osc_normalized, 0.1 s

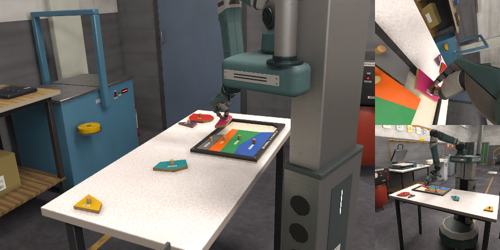R 446 -168 884, 6 -44 -90, 99 14 0, 1, tips 15 36 124, 16 59 125, 7 45 63. Base. Camera -569 985 1369, 70 -64 -32, -69 -72 -5

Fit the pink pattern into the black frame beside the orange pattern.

[0.000, 0.000, -0.016, -0.004, -0.006, -0.001, 0.99, 0.000, 0.000, 0.000, 0.000, 0.000, 0.000, 0.000, 0.000, 0.000, 0.000, 0.000, 0.000]
